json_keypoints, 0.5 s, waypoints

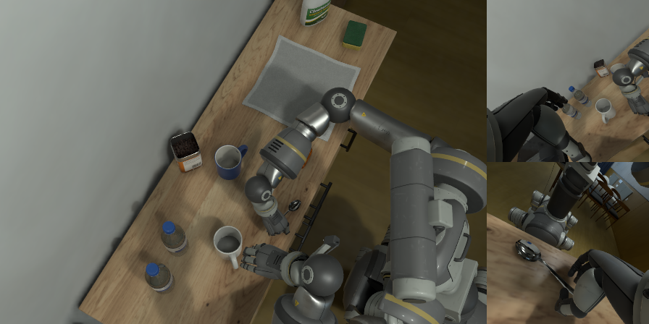R 562 54 10, 16 -6 -99, -93 32 -17, 13, tips 14 21 90, 14 57 91, 5 37 62, -8 33 56, -18 33 50. L 502 240 390, 0 0 -100, -100 0 0, 81, tips 13 10 103, 18 -89 104, 3 -90 105, -11 -90 102, -24 -88 86. Camera 453 461 1470, 18 -34 -92, -88 -47 0
{"right": {"points": [542.4, 60.9, 127.9, 577.3, 49.0, 12.5, 546.6, 59.3, 6.9], "thumb": [14.0, 21.2, 90.4], "index": [14.2, 56.9, 91.5], "middle": [5.3, 36.5, 62.4], "ring": [-8.4, 33.4, 55.5], "little": [-17.5, 32.9, 50.1]}, "left": {"points": [501.6, 240.2, 509.9, 451.5, 240.2, 389.9, 552.1, 240.3, 390.0], "thumb": [12.6, 10.3, 103.3], "index": [17.7, -89.0, 104.3], "middle": [3.4, -89.5, 105.3], "ring": [-10.6, -90.1, 102.1], "little": [-23.6, -87.9, 85.7]}}

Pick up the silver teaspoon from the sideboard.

{"right": {"points": [541.9, 61.5, 112.4, 576.7, 49.6, -3.0, 546.3, 59.9, -8.6], "index": [13.6, 57.0, 91.4], "middle": [5.3, 35.9, 62.5], "ring": [-8.4, 33.3, 55.4], "little": [-17.2, 32.9, 50.2]}, "left": {"points": [501.6, 240.3, 509.9, 451.5, 240.3, 389.8, 552.1, 240.3, 390.0]}}
